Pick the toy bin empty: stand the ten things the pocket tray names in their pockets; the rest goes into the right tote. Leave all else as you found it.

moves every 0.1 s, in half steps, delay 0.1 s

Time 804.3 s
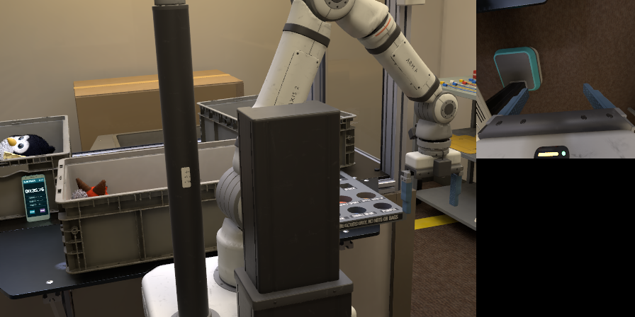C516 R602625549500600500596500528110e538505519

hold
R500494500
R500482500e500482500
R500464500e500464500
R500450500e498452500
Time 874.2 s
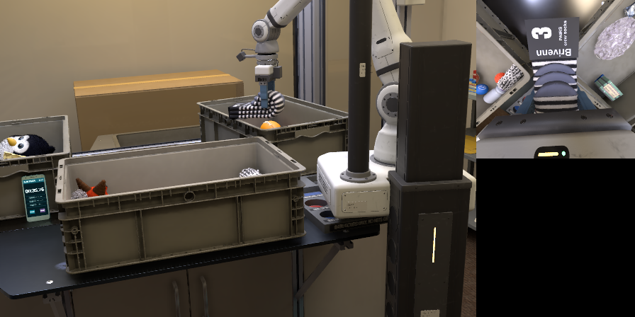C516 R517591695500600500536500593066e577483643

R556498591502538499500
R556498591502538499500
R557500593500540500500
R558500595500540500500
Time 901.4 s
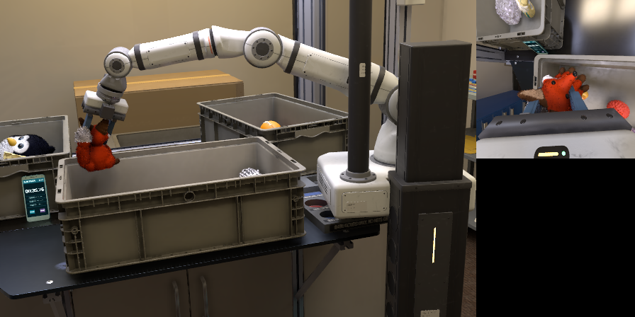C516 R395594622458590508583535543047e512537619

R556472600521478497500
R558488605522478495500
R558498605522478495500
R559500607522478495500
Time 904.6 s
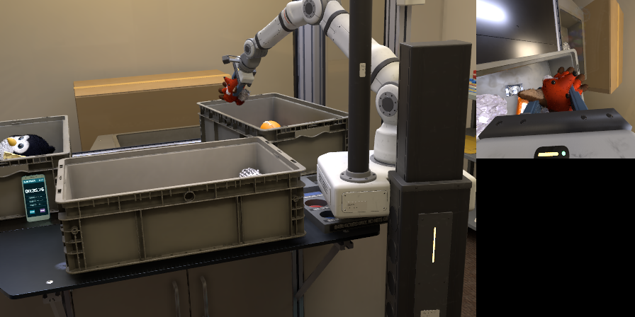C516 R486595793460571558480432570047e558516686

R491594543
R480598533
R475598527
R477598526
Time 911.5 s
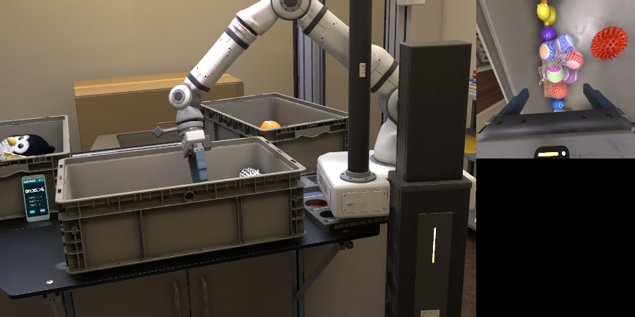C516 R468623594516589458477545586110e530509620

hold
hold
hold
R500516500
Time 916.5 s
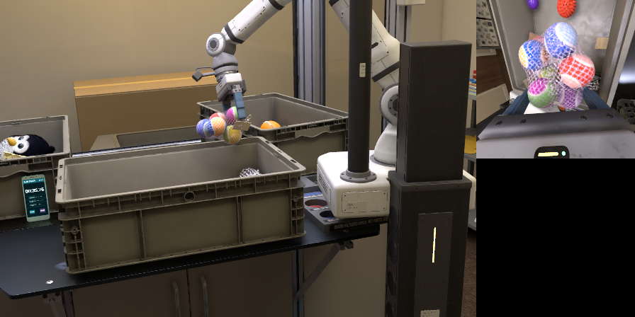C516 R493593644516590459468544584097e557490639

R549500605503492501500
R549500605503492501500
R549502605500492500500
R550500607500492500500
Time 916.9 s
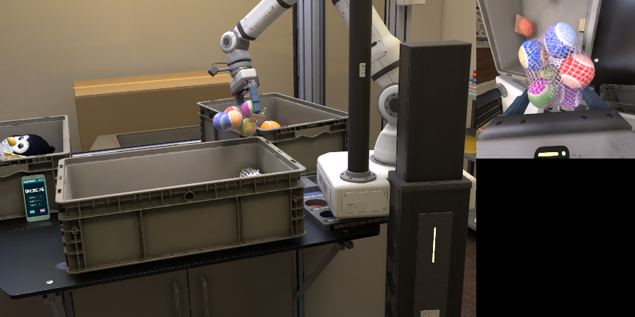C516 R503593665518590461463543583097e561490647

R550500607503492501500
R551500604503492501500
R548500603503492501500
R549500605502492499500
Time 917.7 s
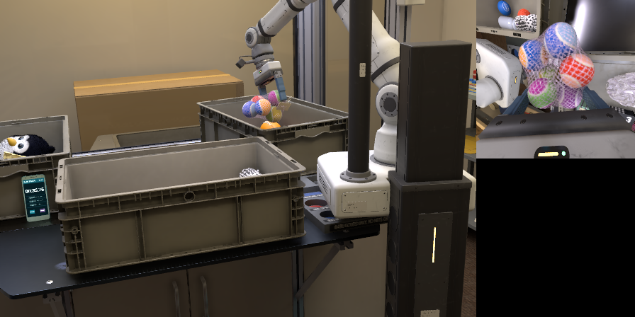C516 R523593709521591464454542578097e565497667

R549502605503494501500
R550506602502494499500
R549512601
R548520597500496500500
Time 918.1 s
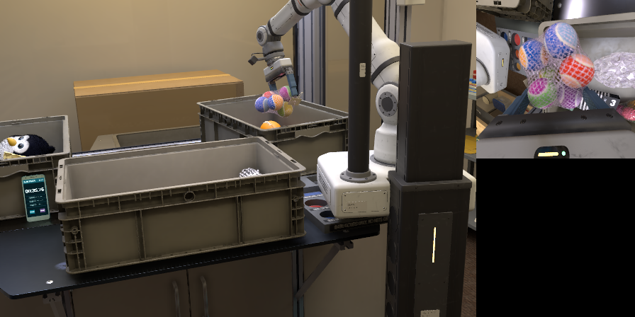C516 R534594730522591466450541577097e567504678

R545540581
R541564558
R532586523502498499500
R523596496
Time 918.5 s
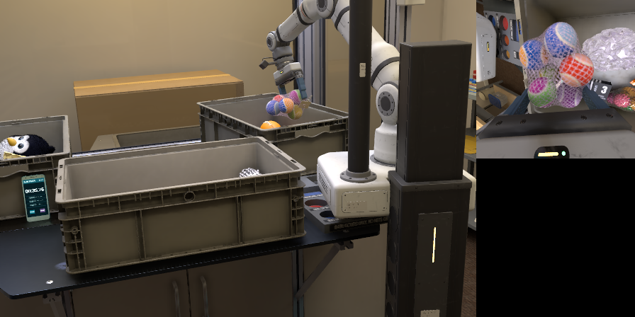C516 R543602747523591466449541576097e569514690

R515598480
R514598476
R514598476
R514594476
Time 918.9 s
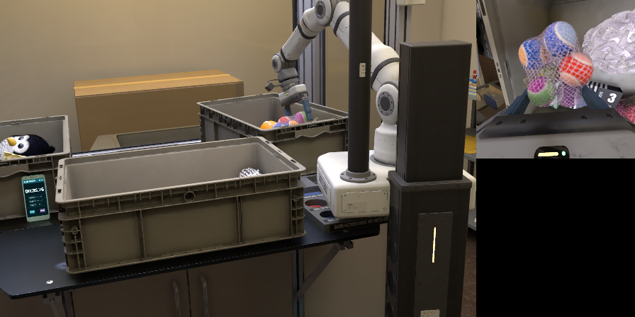C516 R547622745523591467449541576097e568519694

R511580480
R508564483
R508548488501500502500
R506538489
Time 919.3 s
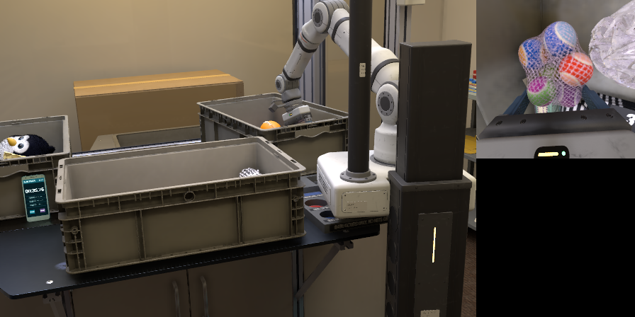C516 R549639741523591467449541576097e567524697

R504522494
hold
hold
hold
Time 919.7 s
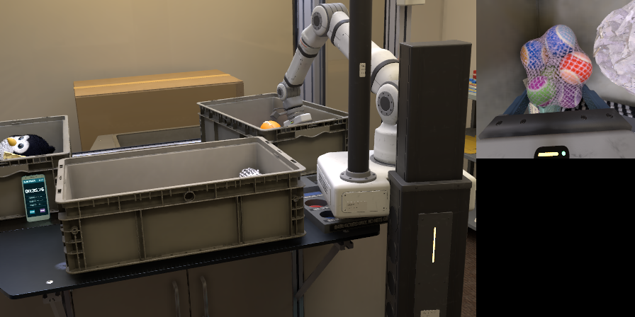C516 R550645740523592467449540576097e567526699

hold
R500504500
R500508500500500500513
hold
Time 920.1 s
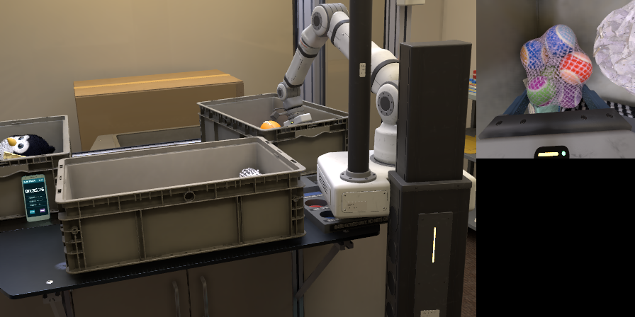C516 R550645740523592467448540576097e567526699

hold
R500502500
R500498500
R497478503
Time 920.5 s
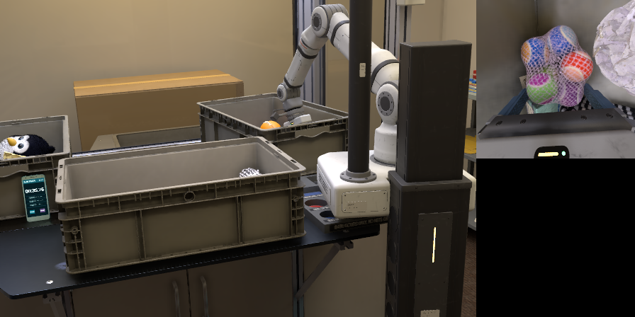C516 R550646740523592467449540576110e566527699

R493454510
R491434510
R489426509
R488416503
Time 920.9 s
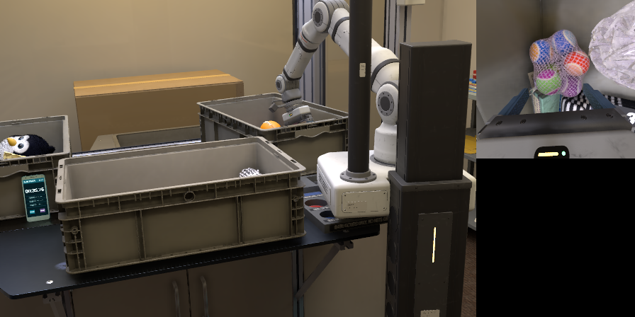C516 R549636742523592467448540576110e567524697

R487408495498498501500
R487400480
R484398465499496503482
R477404444500492504500
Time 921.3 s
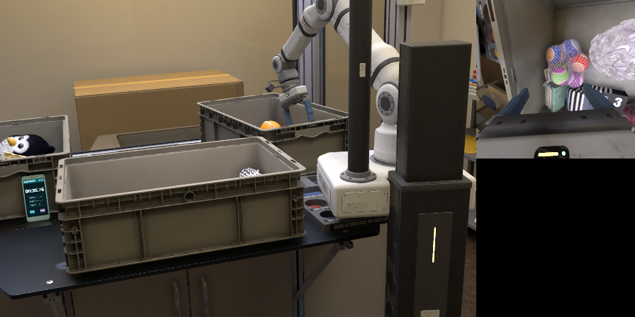C516 R546617740523592467447540575110e569514691

R470418428499486507500
R463446412498482510500
R458472401496478511500
R457490394497476512500
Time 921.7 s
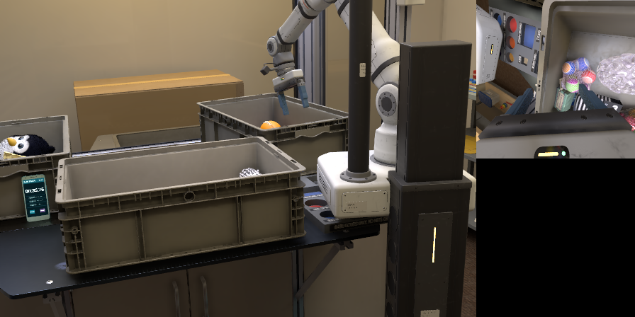C516 R540603724521593469438537569092e570501677

R454498393497474512500
R454500393499474513500
R454502393499474513500
R454500391499474513500
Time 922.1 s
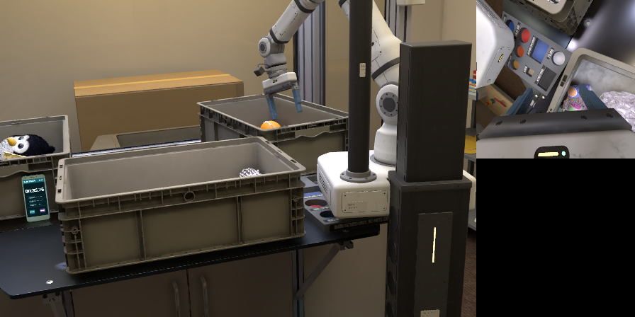C516 R530602702518594472423531556092e569493663

R454500391497474512500
R454500393499474512500
R454502393499474512500
R454502393499474512500
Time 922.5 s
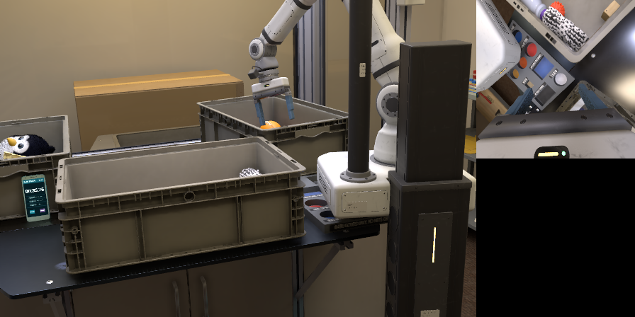C516 R521603680515595474412525540092e569488651

R454502393499474512500
R454500393499474513500
R454500393499474513500
R454500393499474512500
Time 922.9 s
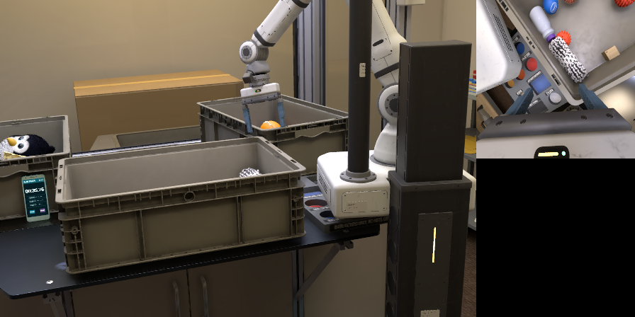C516 R512603658512597477404517522092e568485640

R453502394500474511500
R452504392500474511500
R454506391500474511500
R453510394500476511500
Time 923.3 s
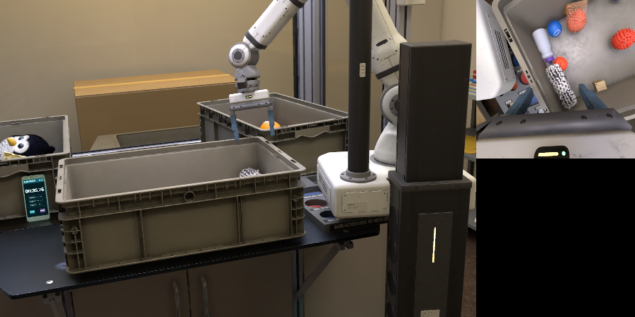C516 R503604636509597480401510504092e566484631

R452518399500478509500
R455526400500480509500
R457534403501480506500
R458540407501484506500
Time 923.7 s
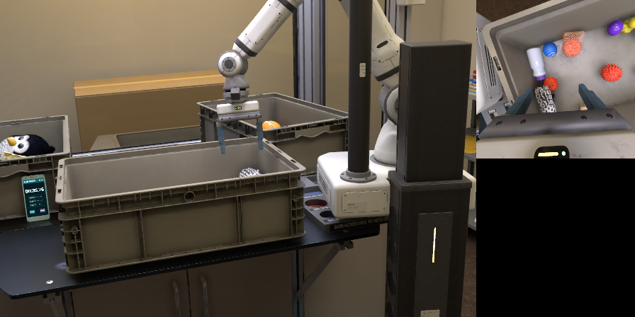C516 R494608615506598482401504488092e560486624

R460548411501486506500
R460554415501488506500
R463556422500490504500
R470548437499494503500
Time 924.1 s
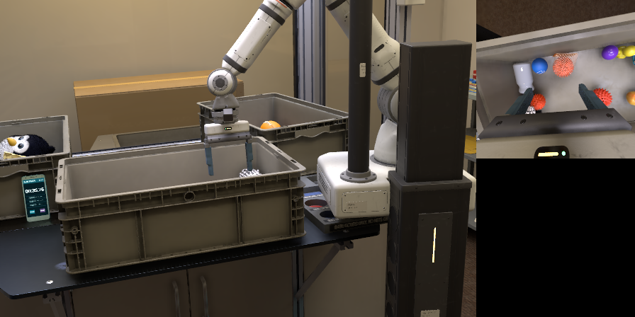C516 R487618597505599484402501478092e550492615

R480536454499496503500
R489518476
R494508492
R497500499
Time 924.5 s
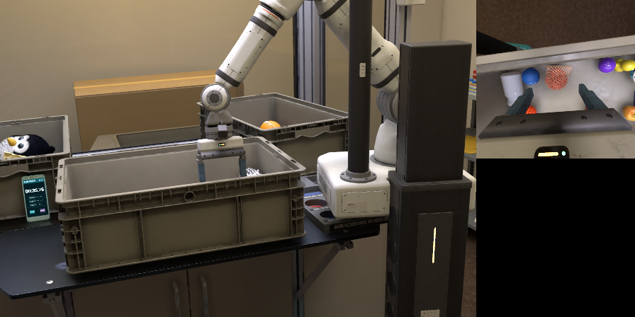C516 R483624589504599484403500476092e544497610

hold
R500500500500498500500
R500500500
hold
R500502500500502500497
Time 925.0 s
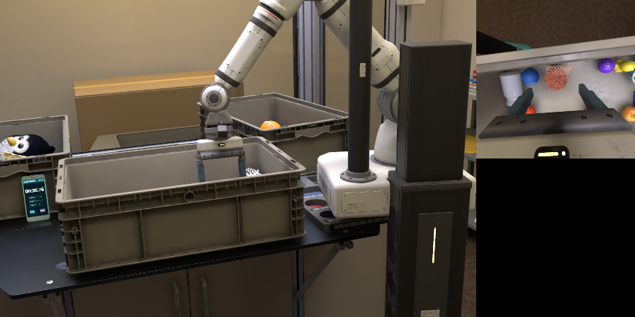C516 R483624588504599483403500475092e543498610

R501520502500504500500
R501542502500506500500
R500560500500508500500
R499566498500510500500
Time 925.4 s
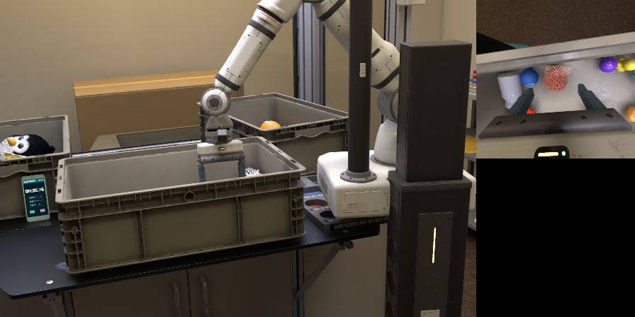C516 R483628589504599483403500477089e541499609

R501566497500508500500
R501560497500506500500
R500554496500504500500
R499546494
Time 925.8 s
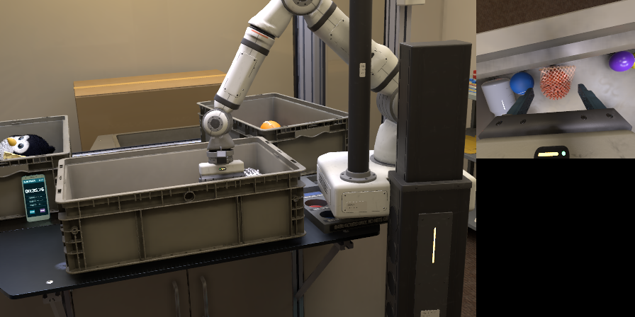C516 R483641588503599483402500483089e533506608

R501540493
R502534495
R501520497
hold
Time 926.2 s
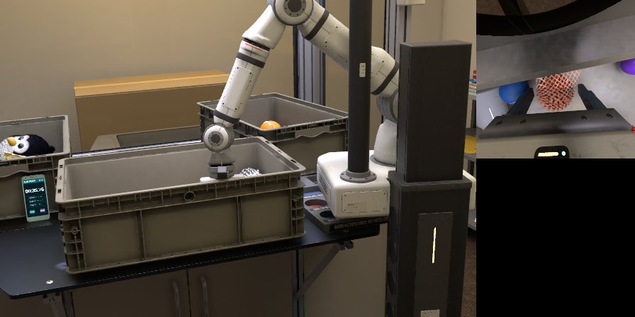C516 R483650587503599483401500484089e529512606

hold
R500498500500500500460
R500500500500500500460
R500500500500500500460
hold
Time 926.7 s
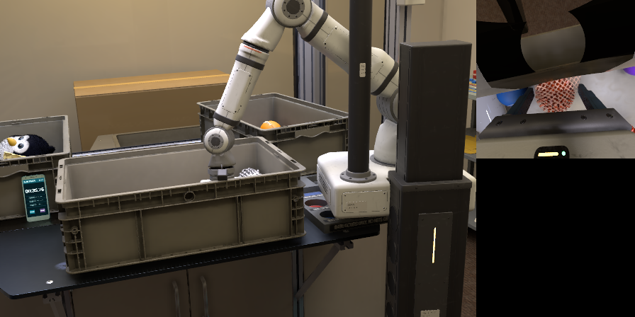C516 R483651587503599483401500484089e528512606

hold
hold
R500500500500500500460
R500500500500500500460
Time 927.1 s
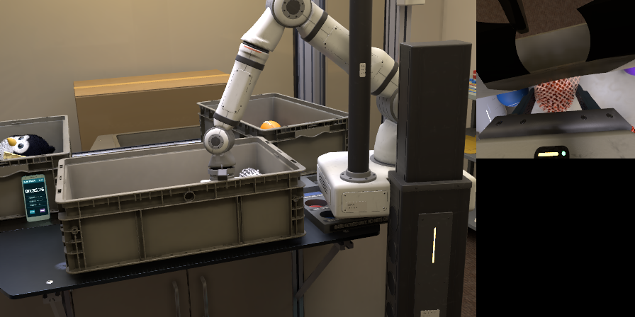C516 R483651587503599483401500484073e528512606

R498500501500500500490
R498500501500500500490
R500500500500500500490
R502500499500500500490
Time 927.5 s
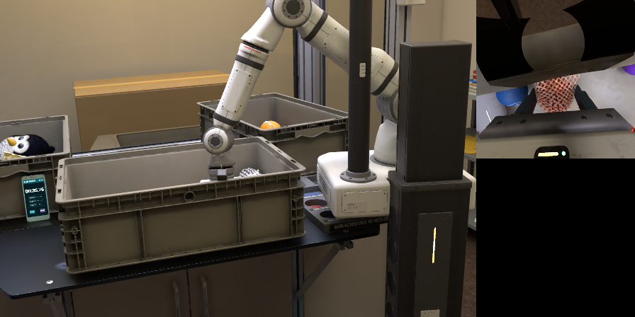C516 R483651587503599483401500484069e528513606

hold
hold
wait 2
R499478507
R498456514
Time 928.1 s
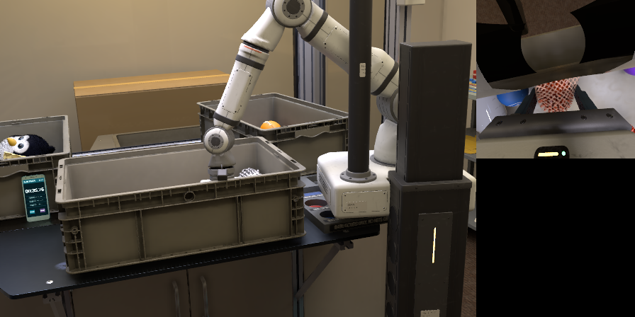C516 R483651587503599483401500484069e528512606

R497436523
R499430527
R505420535500502500500
R512412547
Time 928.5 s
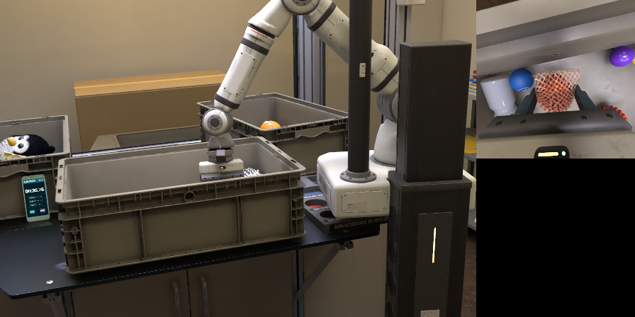C516 R483638591503599483401500484069e534505610

R519406557501502497500
R521406563
R526408567503502497500
R526412574503504497500
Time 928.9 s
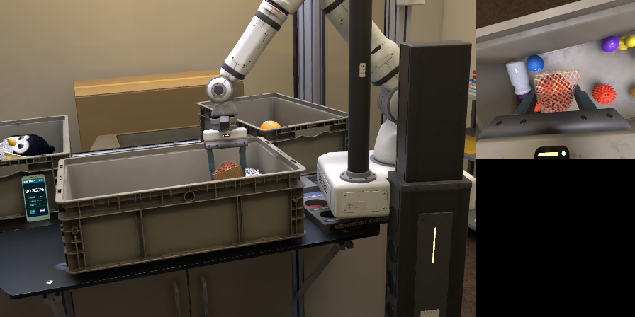C516 R486619603503599483401501485069e547494616

R530420583503506497500
R532432591503506497500
R535446598505506496500
R538460604505508496500
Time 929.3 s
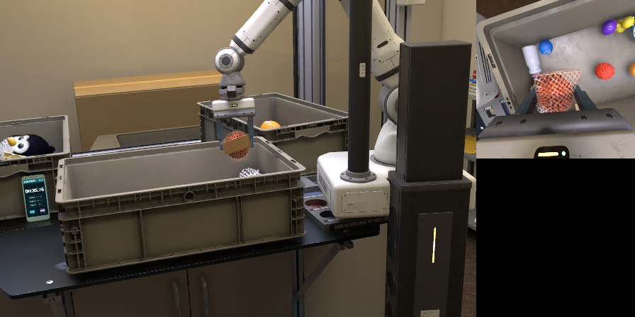C516 R493603621504599485401503489069e561486623

R540476609506510495500
R542488613506510495500
R540496614506510495500
R540498614506510495500
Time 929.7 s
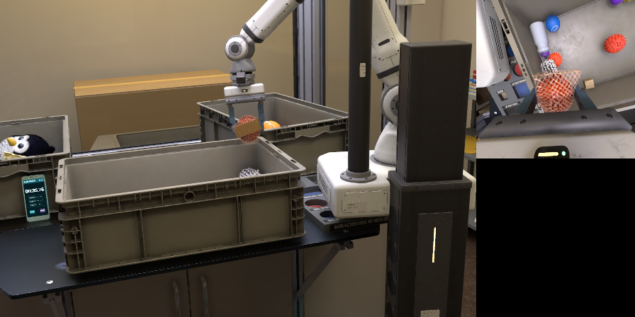C516 R501599643506599488400506496069e568484629

R541500615508510494500
R541500615508510494500
R540500614506510495500
R540500614506510495500
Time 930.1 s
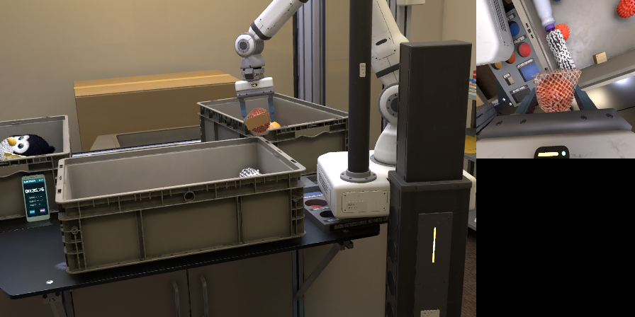C516 R509598666509599492401509504069e570484637

R540502614506510495500
R541502615508510494500
R541500615508510494500
R541500615506510495500
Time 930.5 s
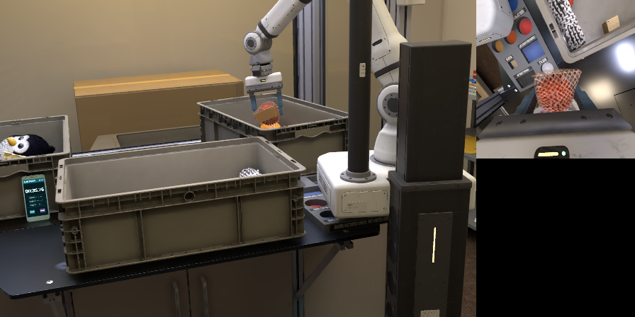C516 R517598689512599495401512511069e571485645

R541500615507510497500
R540502614507510497500
R540500614509510496500
R540500614509510496500
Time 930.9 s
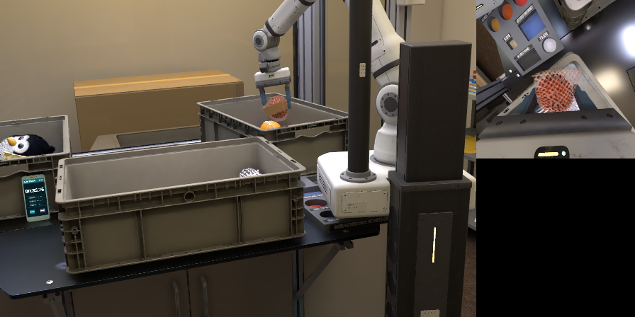C516 R525598712514599498403514519069e571489655

R541500615509510496500
R541500615507510497500
R540500614507510497500
R540502614507510497500
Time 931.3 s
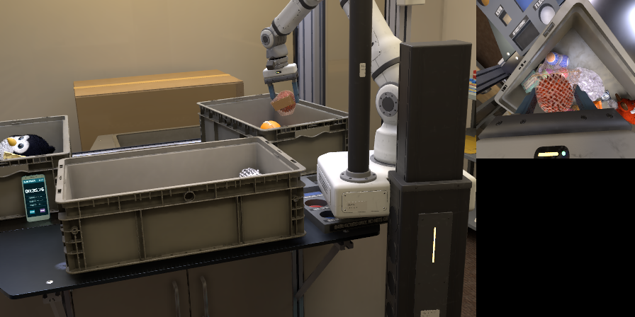C516 R534598736517599502405515527069e571494666

R540504614507508497500
R540506614505508498500
R539510612505506498500
R539518607505504498500
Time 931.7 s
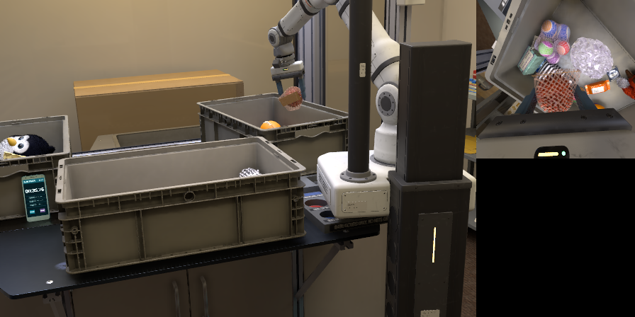C516 R542599759519598504407516533069e572502679

R535538594504504498500
R531562578
R523584551502502499500
R516598526
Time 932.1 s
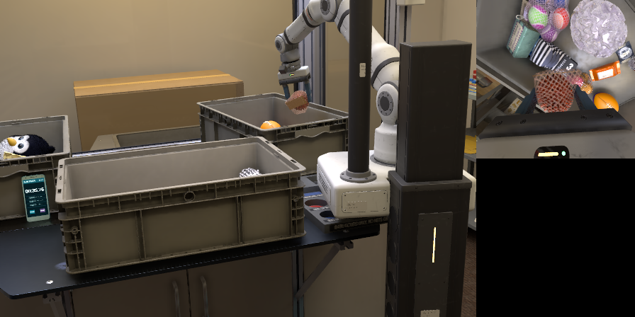C516 R549608777520598505408517536069e572515693

R512604508
R511604504
R510596502
R507584501
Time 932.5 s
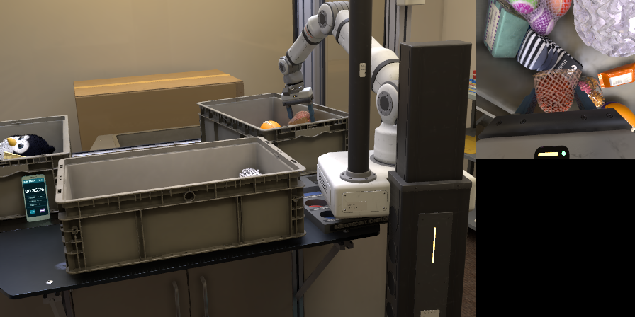C516 R551629780520598506408517536069e571525700

R506564499
R504544500
R503522501
hold
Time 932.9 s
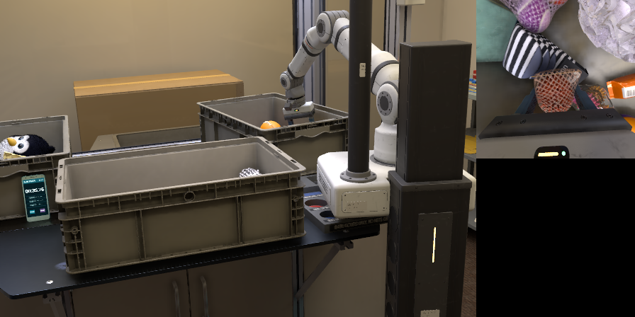C516 R552641780520598506408516536069e571532704

hold
R501508497500500500521
R501508497
hold
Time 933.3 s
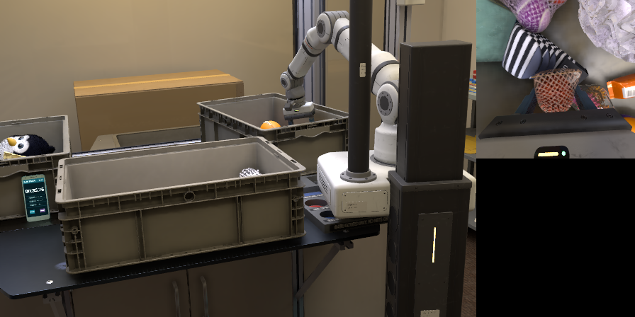C516 R552641780520598506408516536076e571532704

hold
hold
hold
R498486501
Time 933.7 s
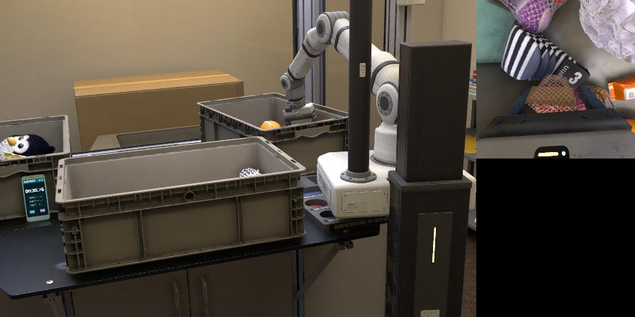C516 R552642780520598506408516536090e571533704

R495464498
R491440495
R489428490
R481422482500502500500
